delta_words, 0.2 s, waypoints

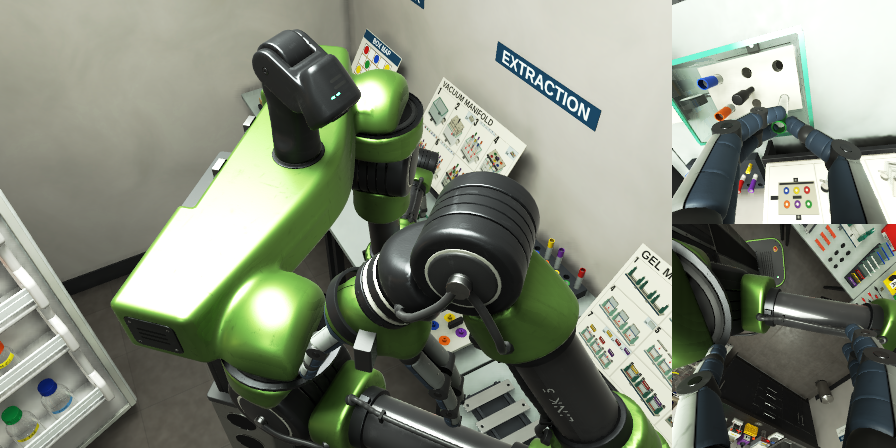R 6 512 284, 0 100 0, 95 0 -30, 126, tips 0 -75 146, 12 74 147, -12 74 147. L 151 1188 1216, 3 100 -8, -14 8 99, 2, tips 0 9 143, 12 -7 145, -12 -12 146. Base. Camera 2148, -5 71 70, 100 7 0

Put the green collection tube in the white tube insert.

R near 1 tipaway 0 L down 5 cw 7 close 2t500489495i500509496m500514494 B500500499
